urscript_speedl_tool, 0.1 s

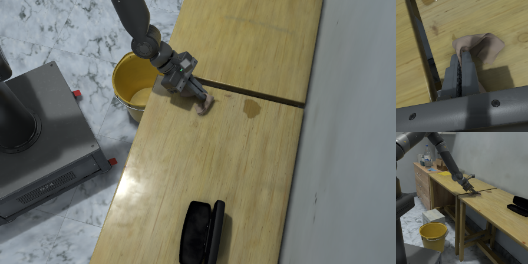R 29 994 564, 67 68 -31, -42 -1 -91, 3. Camera 1700, 2 91 41, 100 -2 0

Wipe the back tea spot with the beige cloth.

speedl(in_tool([0.017, -0.024, 0.019, 0.00, 0.00, 0.00]), a=5)
rq_move(255)
